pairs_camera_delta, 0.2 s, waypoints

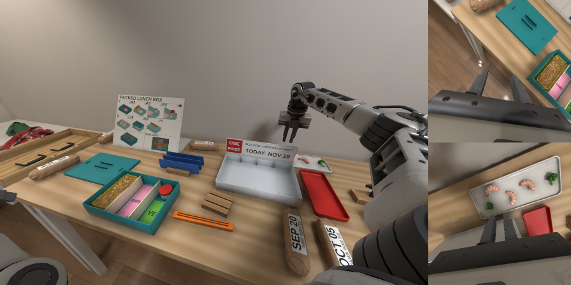R 329 -15 637, 3 83 56, 92 19 -34, 17. L -520 135 334, -16 47 87, 96 -15 26, 49. Base. Camera 1291, 0 -87 -49

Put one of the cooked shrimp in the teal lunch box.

R: position x=+37 y=+22 z=+11 rotation rx=-0.6 ry=+0.2 rz=+0.2 | L: position x=+0 y=+0 z=+0 | base forward=+0 left=+0 turn_left=+0.0
